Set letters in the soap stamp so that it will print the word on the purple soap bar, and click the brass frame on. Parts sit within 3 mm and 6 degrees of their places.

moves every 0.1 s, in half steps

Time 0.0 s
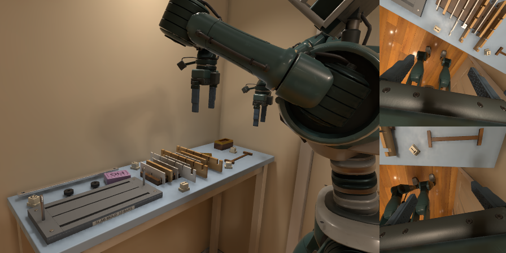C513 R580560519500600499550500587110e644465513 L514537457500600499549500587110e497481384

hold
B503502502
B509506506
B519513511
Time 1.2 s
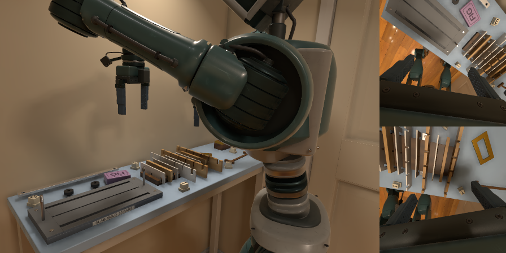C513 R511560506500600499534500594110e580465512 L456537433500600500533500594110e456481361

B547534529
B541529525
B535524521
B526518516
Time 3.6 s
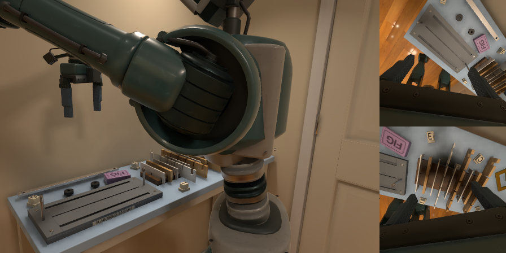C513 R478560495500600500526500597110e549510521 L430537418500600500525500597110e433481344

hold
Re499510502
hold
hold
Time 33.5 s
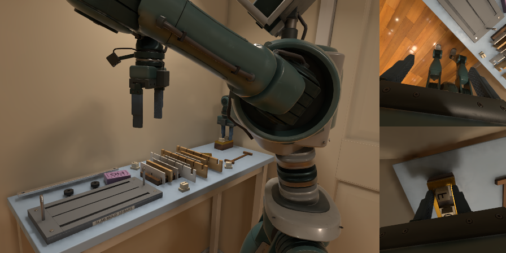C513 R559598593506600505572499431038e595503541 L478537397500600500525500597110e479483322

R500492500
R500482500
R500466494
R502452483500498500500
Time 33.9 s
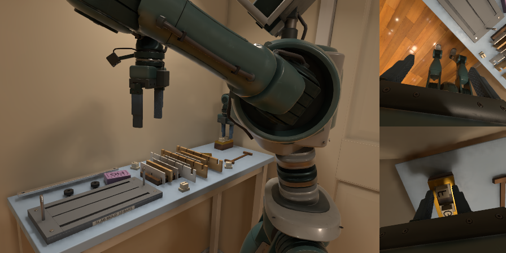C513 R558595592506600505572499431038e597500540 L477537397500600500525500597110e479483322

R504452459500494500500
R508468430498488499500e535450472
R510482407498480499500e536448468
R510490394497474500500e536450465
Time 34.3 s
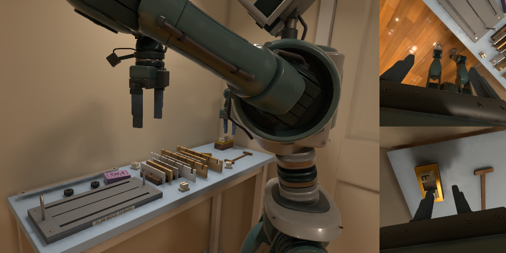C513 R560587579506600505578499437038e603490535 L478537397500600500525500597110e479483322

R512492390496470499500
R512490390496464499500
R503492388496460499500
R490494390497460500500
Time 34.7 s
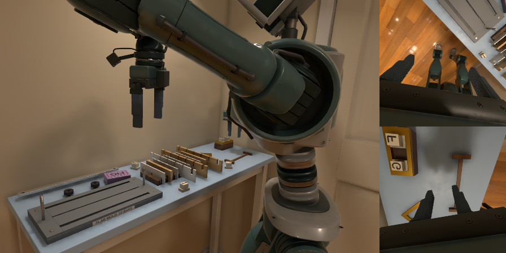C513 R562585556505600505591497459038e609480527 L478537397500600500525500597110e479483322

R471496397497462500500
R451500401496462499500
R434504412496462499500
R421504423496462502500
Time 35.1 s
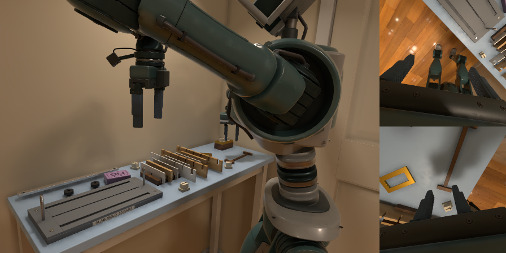C513 R552585535504600504599497486038e606480529 L478537397500600500525500597110e479483322

R415506427496460502500e462568549
R412506430497460500500
R413506429497460500500
R417506424497462500500
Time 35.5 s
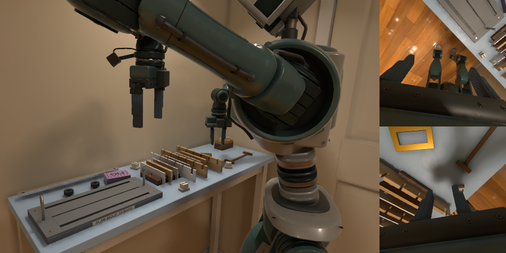C513 R534586520503600502599497515038e597497539 L478537397500600500525500597110e479483322

R423508418497462500500
R428508415499462502500
R433508409499460502500
R440506405499460502500
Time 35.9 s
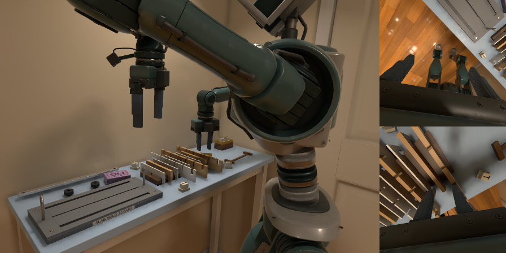C513 R519587502501600501590498543038e579525544 L478537397500600500525500597110e479483322

R448506401497462500500e394604476
R454508398497466500500
R458508396499472502500
R465506395499480502500e393560446
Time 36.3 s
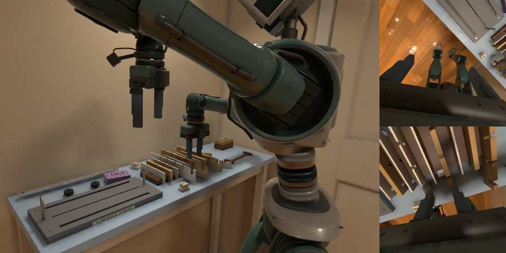C513 R508589480500600500577499564038e556546537 L477537397500600500525500597110e479483322

R468506394499486502500e391526449
R468508397e389500450
R472516414500498500500e411496453
R480530437e445510460
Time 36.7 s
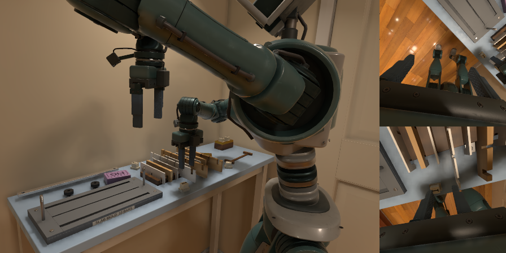C513 R502591459500600501573500568038e534549526 L477537397500600500525500597110e479483322

R489534461
R495528482
R497518495
hold
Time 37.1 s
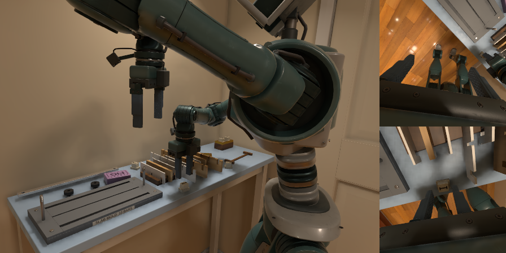C513 R500597454500600500573500568038e531552522 L478537397500600500525500597110e479483322

hold
hold
R503508500500502500500
R504516498500506500500
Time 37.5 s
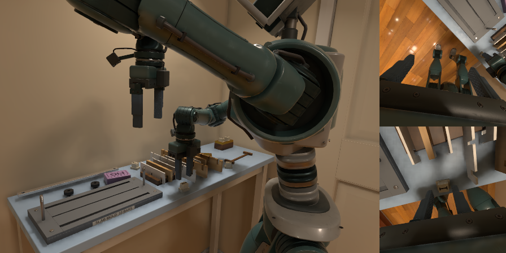C513 R501598454500600500574500568038e531552522 L477537397500600500525500597110e479483322

R504530498500508500500
R503538500499506502500
R503536500
R500526500
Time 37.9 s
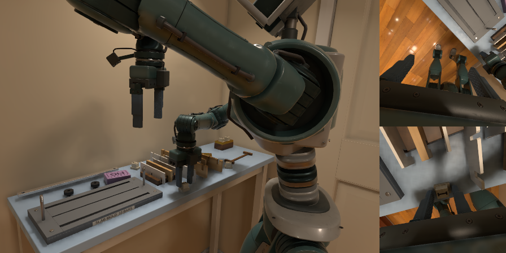C513 R501605454500600500576501565038e534555522 L478537397500600500525500597110e479483322

R500512500
R500504500
hold
R500500500500500500462
hold
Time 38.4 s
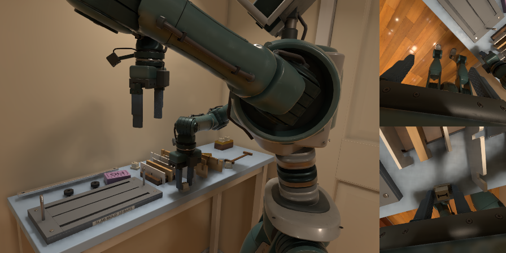C513 R501606453500600499576501565032e534556521 L478537397500600500525500597110e479483322

hold
hold
hold
hold
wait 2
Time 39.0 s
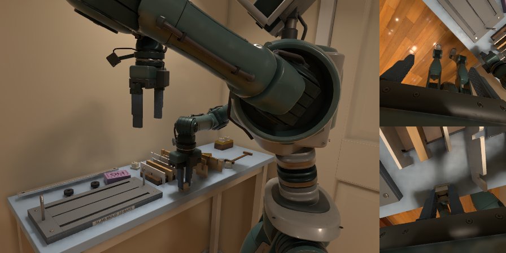C513 R501606453500600499576501565023e534556521 L478537397500600500525500597110e479483322

R500488500
R500472500
R500446503
R502426507501496498500e478466507
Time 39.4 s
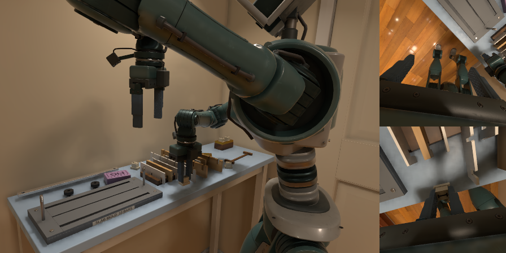C513 R501598454499600499576501565023e533554522 L477537397500600500525500597110e479483322

R504420525503484500500e480438525
R509426548504472498500e502428547
R518450577504466498500
R523476598504464498500
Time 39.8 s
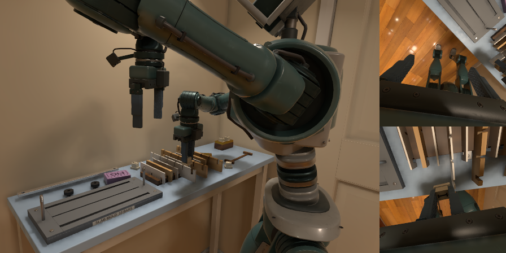C513 R504585466499600502561499579023e534541530 L477537397500600500525500597110e479483322

R525492608504462498500
R528498607505460497500
R531500607505460497500
R534500607505462497500
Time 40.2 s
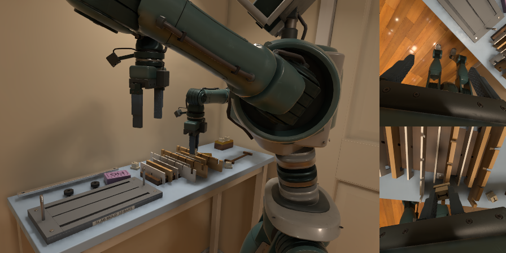C513 R510584489500600505536495593023e556531542 L477537397500600500525500597110e479483322

R537500610505462497500
R539500609505460497500
R542500606505460497500
R545498603505460497500
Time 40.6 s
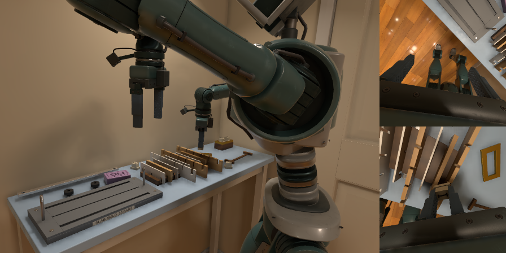C513 R518584512500600509508491599023e580518545 L477537397500600500525500597110e479483322

R548498603504460495500
R549500602504460495500
R547500600504460495500
R547500600507462495500
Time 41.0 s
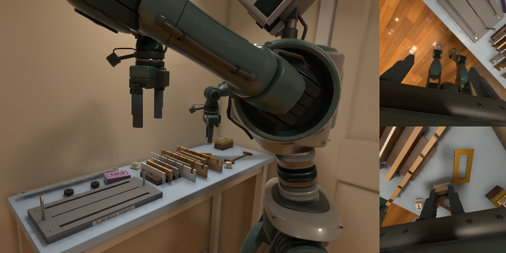C513 R528584534500599512480488597023e597506541 L478537397500600500524500597110e479483322

R548498603507462495500
R549498602505460494500e545470476
R550500603505460494500
R548500603505460494500
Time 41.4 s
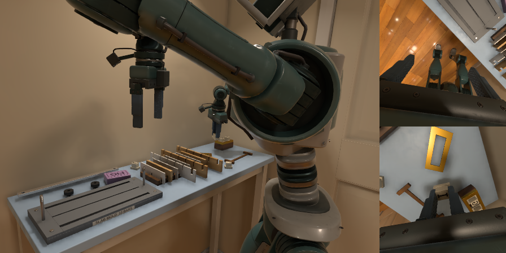C513 R539584556499599516453486587023e606499536 L478537397500600500525500597110e479484322

R547498600505460494500
R547498600505462494500
R547500598505466494500
R546500593505472494500
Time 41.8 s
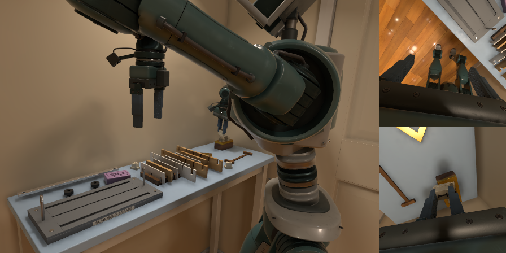C513 R549584577499598519432486572023e608497534 L478537397500600500525500597110e479484322

R538506578504482495500
R526514558501492498500
R515518534
R507518514
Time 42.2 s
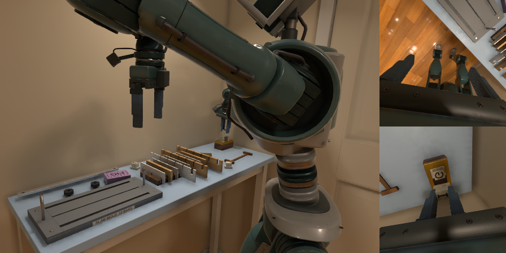C513 R554587588499598519428486567023e607498535 L478537397500600500525500597110e479484322

R500512503
hold
hold
hold
R500504500
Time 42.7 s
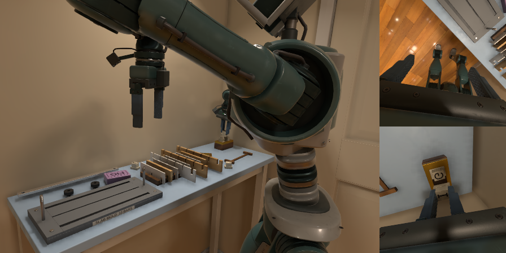C513 R554588588499598520428486567023e606499536 L478537397500600500525500597110e479484322

R497510500500500497500
R497518500
R498522499
R500522500
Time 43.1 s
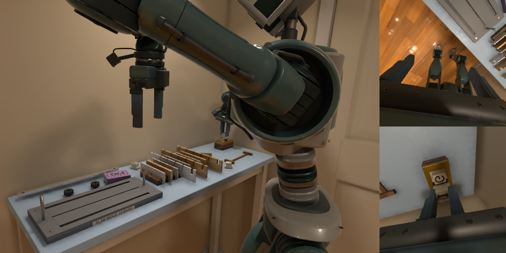C513 R554592588500598519427487567023e605500537 L477537397500600500525500597110e479484322

R500516500
R500512500
R500510500
R501508498
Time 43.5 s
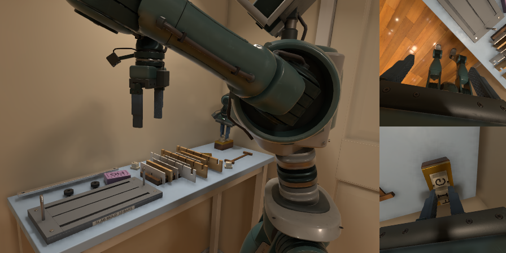C513 R554595588500598519427487567023e604501537 L478537397500600500525500597110e479484322

R501504496
R500504497497500500500
R498506499492500501500
R500510500483500498500
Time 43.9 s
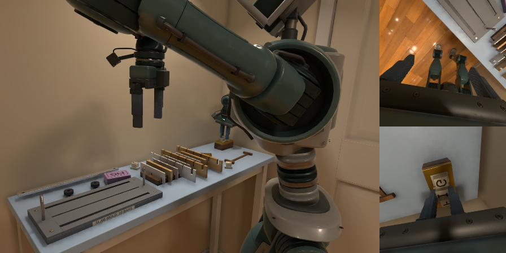C513 R554596587500599516427490568023e603501538 L478537397500600500525500597110e479484322

R500512500477500499500
R499512502477500499500
R499510502482500500500
R499504502489500501500
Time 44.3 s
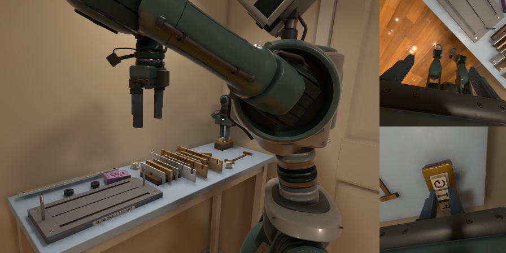C513 R554598588501600500428501569023e599506540 L478537397500600500525500597110e479484322

hold
hold
R500502500500500500515
hold
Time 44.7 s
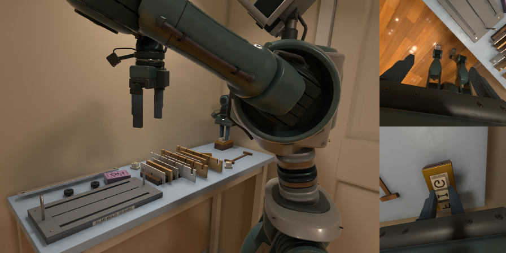C513 R554598588501600500428501569028e599506540 L478537397500600500525500597110e479484322

hold
hold
R500498500
R500488500
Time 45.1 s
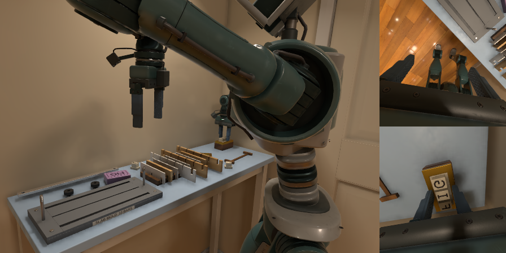C513 R554598588501600499428501569038e598506540 L478537397500600500524500597110e479484322

R498476499
R494460492502504501500
R486454482502510501532
R471466466500522500500
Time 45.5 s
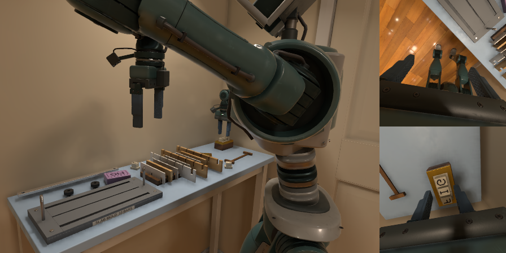C513 R551590585500600500431500573048e601503539 L478537397500600500525500597110e479484322

R457486449498532499500
R448498438500538500500e497508503
R442502433500540500500
R439502430500540500500
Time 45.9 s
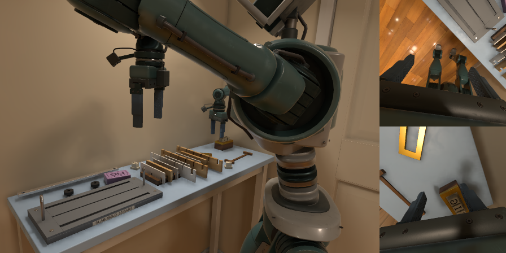C513 R540589572501600500454500589070e601504539 L478537397500600500525500597110e479483322

R439504430500540500500
R440504431499540502500
R442504433499540502500
R448508438500540500500
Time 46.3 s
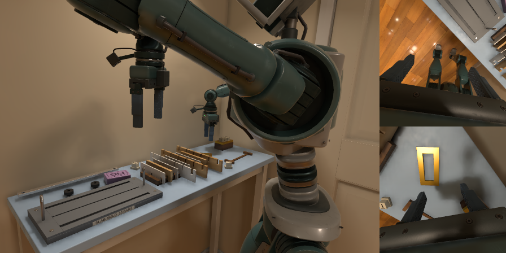C513 R527590557500600500481500598070e597507541 L478537397500600500525500597110e479483322

R454516446500538500500
R466524460499532502500
R479530476499524502500
R489526488500514500500
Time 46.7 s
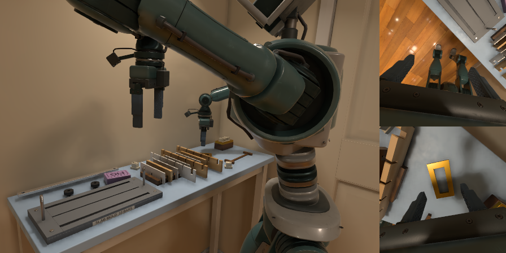C513 R521595550500600500502500600070e591511543 L478537397500600500525500597110e479483322

R495518496
R500510500
hold
hold
hold
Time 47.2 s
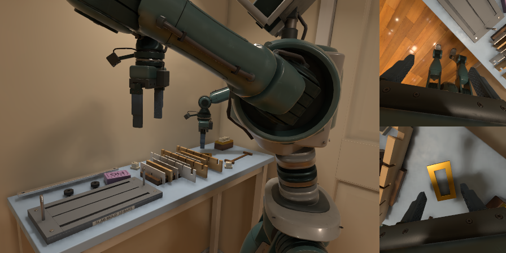C513 R521597549500600500503500600070e590512543 L478537397500600500525500597110e479483322

R500506500
R500516500
R502532501
R500542503
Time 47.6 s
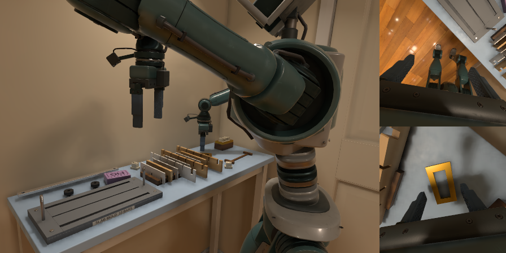C513 R521601550500600500503500600070e589513544 L478537397500600500525500597110e479483322

R500544500
R500538500
R500528500500498500500
R500518500
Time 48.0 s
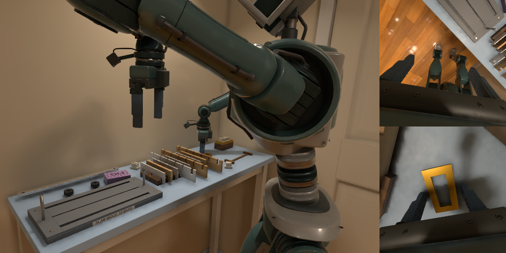C513 R521609550500600500502500600070e586516544 L478537397500600500525500597110e479483322

R500508500
hold
hold
R500500500500500500460
R500500500500500500460
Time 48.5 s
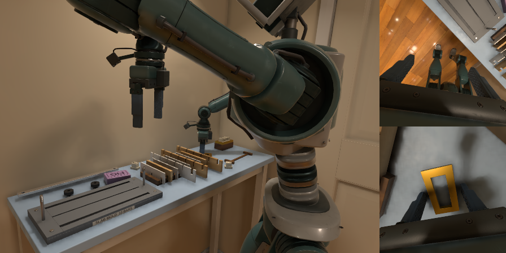C513 R521609550500600500502500600067e586516544 L478537397500600500525500597110e479483322

R500500500500500500460
R500500500500500500460
R500500500500500500490
R500500500500500500490
R500500500500500500490
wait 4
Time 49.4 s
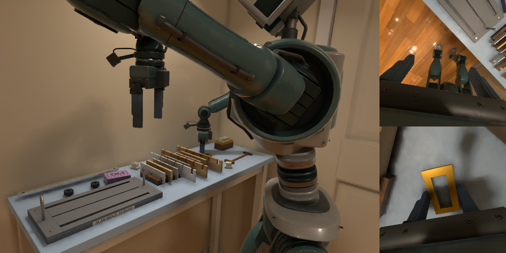C513 R521609550500600500502500600053e586516544 L478537397500600500525500597110e479483322

R500488500
R500472500
R500448500500494500500
R503426503500484500500
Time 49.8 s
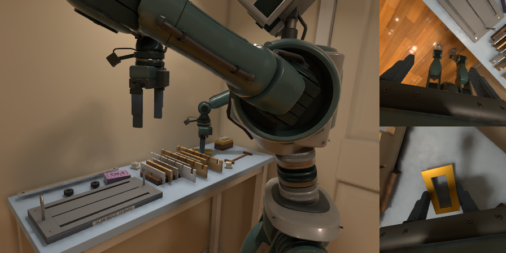C513 R521602550500600500499500600053e588514544 L477537397500600500525500597110e479483322

R514418515500474500500
R525424530500466500500
R543446548500462500500
R555470565500460500500
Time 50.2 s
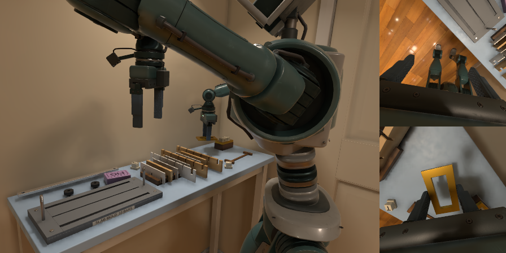C513 R528588557500600500474500597053e595507541 L477537397500600500525500597110e479483322

R564488572500460500500e537482485
R564496575500460500500
R564500575500462500500
R564500575500462500500
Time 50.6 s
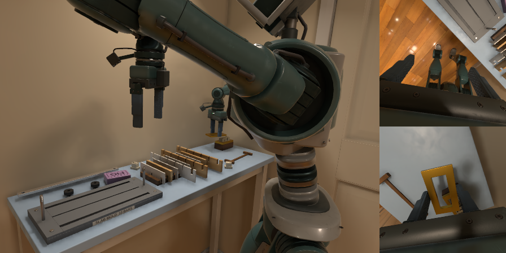C513 R541588573500600499448500585053e601504539 L478537397500600500525500597110e479483322

R563500571502460501500
R557500566502460501500
R544508552503470500500
R532514539501480498500
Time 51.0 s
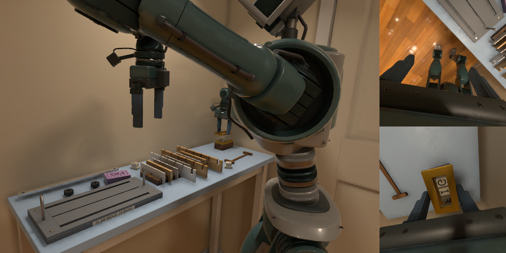C513 R552589586500600500429500570053e603503538 L478537397500600500525500597110e479483322

R518518522
R506516508500496500500
hold
R501502498
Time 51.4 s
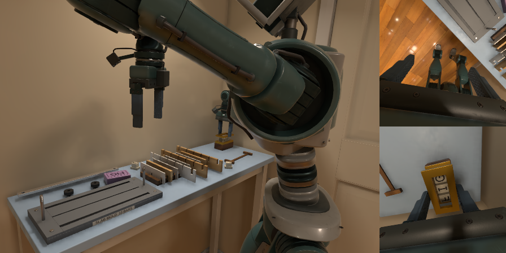C513 R554592588500600500427500568053e601504539 L477537397500600500524500597110e479483322

hold
hold
R497502497
R496508499503500500500
R496510499
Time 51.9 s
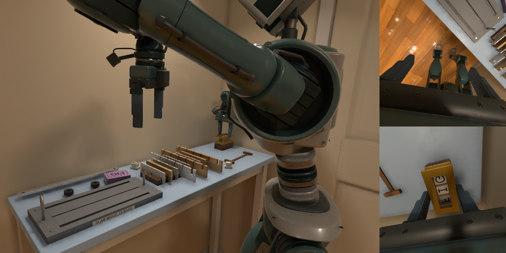C513 R554593588500600501427499568053e601505539 L477537397500600500525500597110e479483322

R498510499
R501512498
R500516500
R500518500
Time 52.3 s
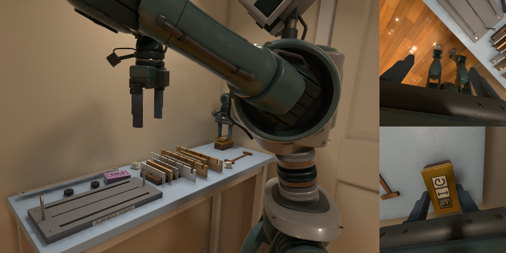C513 R554596588500600501427499568053e600505540 L478537397500600500525500597110e479483322

R500518500
R500510500
hold
hold
R500502500500500500510
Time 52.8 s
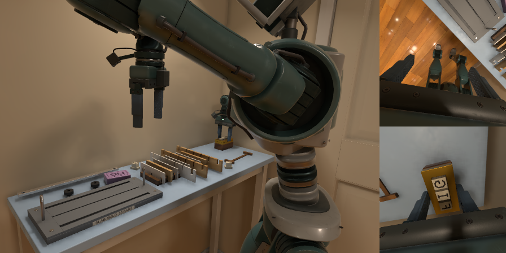C513 R554598588500600501427500568053e599506540 L478537397500600500525500597110e479483322

R500502500500500500508
hold
hold
hold
R500492500
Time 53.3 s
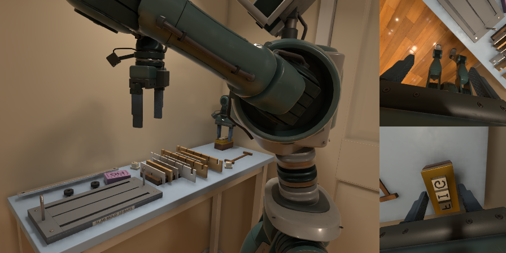C513 R554598588500600501427500568061e599506540 L478537397500600500525500597110e479483322

R500484500
R499484502
R499490502500500500473
R502494501
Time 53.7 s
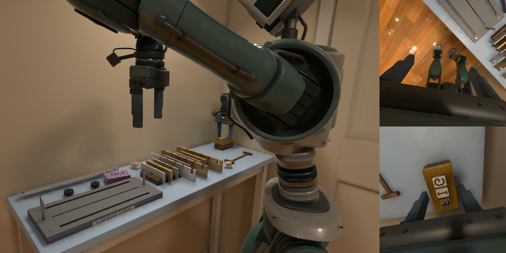C513 R554595588500600501427500568055e600505540 L477537397500600500525500597110e479483322

R502496501
R500500500
R498504499
R500510500
